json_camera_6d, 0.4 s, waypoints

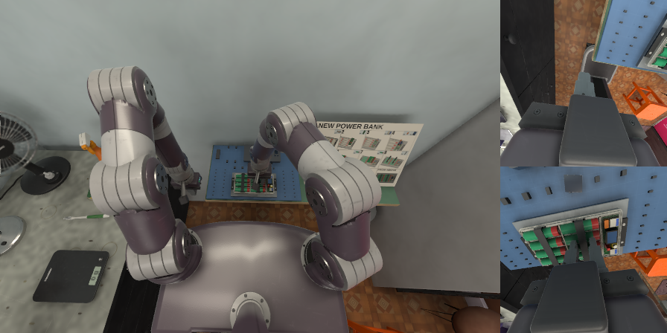R 37 66 874, 0 51 86, 100 2 -1, 23. L -229 101 795, 0 50 86, 100 2 -1, 0. Base. Camera 1723, 0 -50 -86
{"right": {"position": [0.037, 0.066, 0.874], "rotation": [0.025, -0.862, 0.506, 1.000, 0.021, -0.014], "gripper": 0.023}, "left": {"position": [-0.229, 0.101, 0.795], "rotation": [0.023, -0.865, 0.502, 1.000, 0.018, -0.014], "gripper": 0.000}, "base": [0.000, 0.000, 0.000]}

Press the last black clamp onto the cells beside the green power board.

{"right": {"position": [0.036, 0.064, 0.870], "rotation": [0.026, -0.862, 0.505, 1.000, 0.021, -0.014], "gripper": 0.028}, "left": {"position": [-0.229, 0.100, 0.795], "rotation": [0.023, -0.865, 0.502, 1.000, 0.019, -0.013], "gripper": 0.000}, "base": [0.000, 0.000, 0.000]}
